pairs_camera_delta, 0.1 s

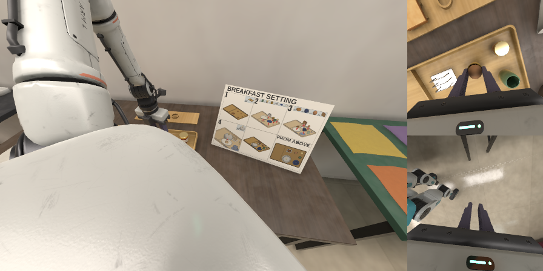R 406 444 68, 0 70 71, 88 34 -33, 18. L -202 1 665, 4 63 78, 94 25 -25, 41. Base. Head 54 46. Camera 1368, 0 -70 -72

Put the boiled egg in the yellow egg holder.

R: position x=+0 y=+0 z=+0 | L: position x=+0 y=+3 z=+3 grip=-3 | base forward=+0 left=+0 turn_left=+0.0
